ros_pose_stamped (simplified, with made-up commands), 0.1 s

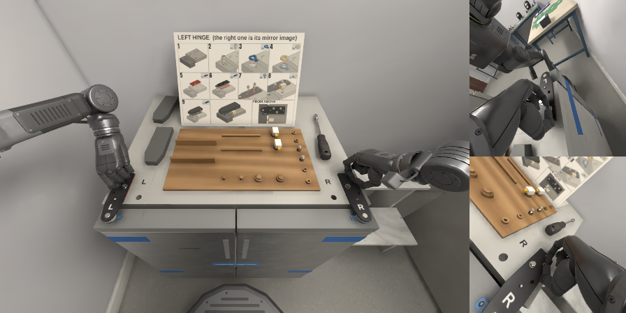R 437 -344 6, 3 1 -100, 95 32 3, 0, tips 18 36 106, 20 56 108, 7 45 62, -10 43 56, -22 41 51. L 433 328 5, -4 -1 -100, 96 27 -4, 0, tips 17 -36 106, 19 -56 108, 6 -45 63, -11 -43 56, -22 -42 51. Base. Head 0 43. Camera 128 -1 466, 65 0 -76, 0 -100 0
right_pose: {position: {x: 0.4369, y: -0.3439, z: 0.0058}, orientation: {x: 0.583, y: 0.812, z: 0.012, w: 0.010}}
right_gripper: {position: 0.0001}
right_thumb: {thumb_x: 0.0183, thumb_y: 0.0355, thumb_z: 0.1058}
right_index: {index_x: 0.0202, index_y: 0.0560, index_z: 0.1078}
right_middle: {middle_x: 0.0067, middle_y: 0.0452, middle_z: 0.0624}
right_ring: {ring_x: -0.0105, ring_y: 0.0426, ring_z: 0.0559}
right_little: {little_x: -0.0218, little_y: 0.0414, little_z: 0.0507}
left_pose: {position: {x: 0.4332, y: 0.3283, z: 0.0054}, orientation: {x: -0.605, y: -0.796, z: 0.017, w: 0.011}}
left_gripper: {position: 0.0000}
left_thumb: {thumb_x: 0.0174, thumb_y: -0.0360, thumb_z: 0.1056}
left_index: {index_x: 0.0185, index_y: -0.0565, index_z: 0.1077}
left_middle: {middle_x: 0.0064, middle_y: -0.0449, middle_z: 0.0630}
left_ring: {ring_x: -0.0105, ring_y: -0.0426, ring_z: 0.0562}
left_little: {little_x: -0.0220, little_y: -0.0421, little_z: 0.0510}
base: {forward: 0.0000, left: 0.0000, turn_left: 0.000}
head: {pan: 0.001, tilt: 0.751}

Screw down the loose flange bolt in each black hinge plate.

right_pose: {position: {x: 0.4350, y: -0.3433, z: 0.0040}, orientation: {x: 0.714, y: 0.700, z: 0.012, w: 0.010}}
right_gripper: {position: 0.0000}
right_thumb: {thumb_x: 0.0186, thumb_y: 0.0433, thumb_z: 0.1023}
right_index: {index_x: 0.0207, index_y: 0.0468, index_z: 0.1025}
right_middle: {middle_x: 0.0067, middle_y: 0.0446, middle_z: 0.0631}
right_ring: {ring_x: -0.0107, ring_y: 0.0428, ring_z: 0.0557}
right_little: {little_x: -0.0212, little_y: 0.0412, little_z: 0.0509}
left_pose: {position: {x: 0.4318, y: 0.3303, z: 0.0047}, orientation: {x: -0.729, y: -0.684, z: 0.013, w: 0.016}}
left_thumb: {thumb_x: 0.0186, thumb_y: -0.0431, thumb_z: 0.1024}
left_index: {index_x: 0.0205, index_y: -0.0477, index_z: 0.1027}
left_middle: {middle_x: 0.0064, middle_y: -0.0444, middle_z: 0.0633}
left_ring: {ring_x: -0.0108, ring_y: -0.0429, ring_z: 0.0560}
left_little: {little_x: -0.0213, little_y: -0.0414, little_z: 0.0516}
base: {forward: 0.0000, left: 0.0001, turn_left: 0.000}
